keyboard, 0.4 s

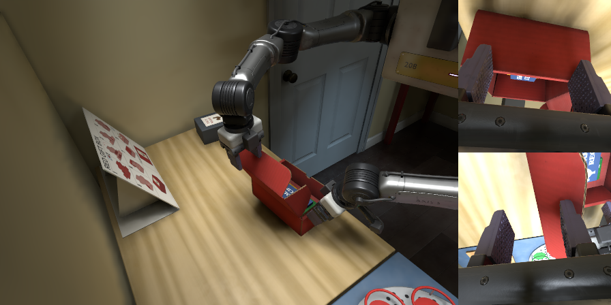R -4 442 538, 9 99 6, 81 -11 57, 52. L 202 614 493, -25 90 36, -81 0 -59, 84. Base. Camera 694, -6 62 78, 99 10 0

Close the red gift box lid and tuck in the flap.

R> d39 f20 w27
